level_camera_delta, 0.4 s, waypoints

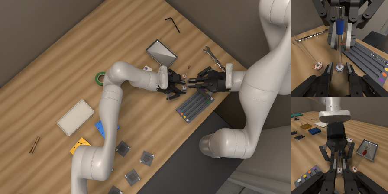R 189 848 266, -86 50 11, 13 0 99, 12. L 151 916 270, 82 57 1, 1 0 -100, 32. Camera 950, 0 97 24, 100 0 0

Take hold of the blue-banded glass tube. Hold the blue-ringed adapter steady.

R500500500500500500488 L500500500500500500479
